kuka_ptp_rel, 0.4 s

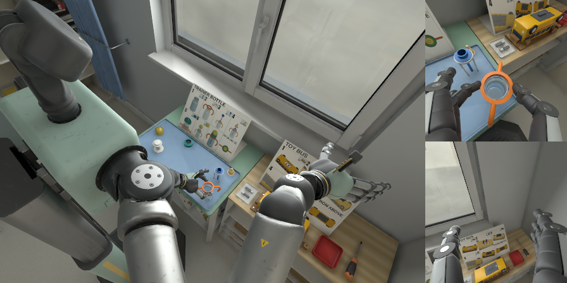R joints 76 124 -56 139 -40 -23 -148, 455 -550 669, 90 -32 -29, -33 -95 2, 126, tips 0 -75 145, 23 74 147, 0 74 147, -23 74 147. L joints 4 8 -75 96 36 -45 97, 383 -163 128, 61 -41 -68, -56 -83 -1, 52, tips 0 37 145, 23 -78 145, 0 -33 146, -23 -78 145. Torso joints 850. Base. Camera -16 -467 1139, 49 37 -79, 67 -74 7

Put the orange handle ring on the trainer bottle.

L: PTP_REL {A1 -0.25, A2 -0.23, A3 0.38, A4 -1.56, A5 -0.97, A6 1.30, A7 0.85}
L: GRIP(37.6)
